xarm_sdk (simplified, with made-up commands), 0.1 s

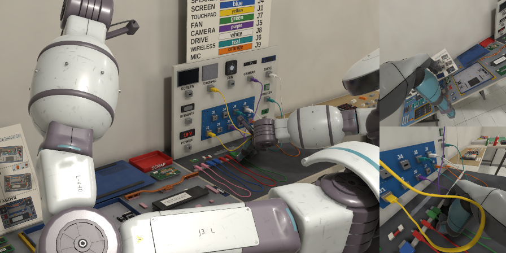R 926 -381 6, 55 17 -82, 26 -97 -3, 16, tips 24 33 133, 25 84 135, 9 54 93. L 609 461 482, 0 0 -100, -100 0 0, 119, tips 21 14 152, 30 -130 154, 6 -130 154. Base. Camera -397 959 887, 72 -58 -38, -63 -78 1
right.set_servo_cartesian([926.0, -381.0, 5.8, -178.1, -35.0, 13.9])
right.set_gripper_position(112)
right.move_thumb(24.2, 32.9, 133.1)
right.move_index(25.5, 83.7, 135.2)
right.move_middle(8.9, 54.1, 92.9)
left.set_servo_cartesian([609.0, 460.7, 482.1, 180.0, 0.0, -90.0])
left.set_gripper_position(850)
left.move_thumb(21.5, 13.7, 151.9)
left.move_index(29.9, -129.7, 153.6)
left.move_middle(5.8, -130.2, 154.5)
base.move(0.0, 0.0, 0.0)

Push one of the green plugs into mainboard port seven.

right.set_servo_cartesian([927.3, -384.8, 2.8, -178.1, -35.1, 13.9])
right.move_thumb(24.2, 33.2, 133.1)
right.move_index(25.5, 83.8, 135.3)
right.move_middle(8.9, 54.2, 92.4)
left.set_servo_cartesian([608.9, 460.7, 482.2, 180.0, 0.0, -90.0])
base.move(-0.1, 0.0, 0.0)
